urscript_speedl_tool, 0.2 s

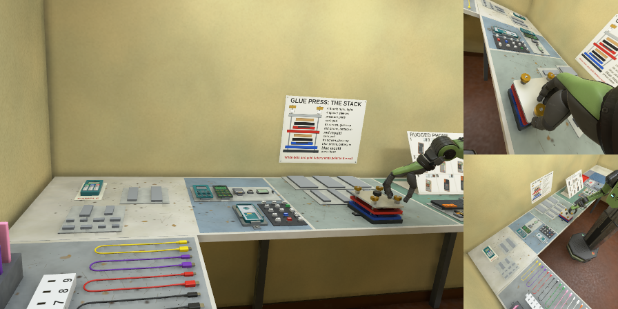R 620 388 1170, -5 100 -6, -82 -1 58, 36, tips 15 21 124, 22 72 125, 4 73 125, -13 73 122. Base. Camera 478, 2 23 97, 100 -7 0

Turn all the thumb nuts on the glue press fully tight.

speedl(in_tool([-0.002, 0.000, 0.001, -0.03, -0.34, -0.51]), a=5)
rq_move(158)
set_thumb([0.000, 0.000, 0.000])
set_index([-0.005, 0.002, 0.000])
set_middle([0.000, 0.000, 0.000])
set_ring([0.000, 0.000, 0.000])
set_base([0.000, 0.000, 0.00])
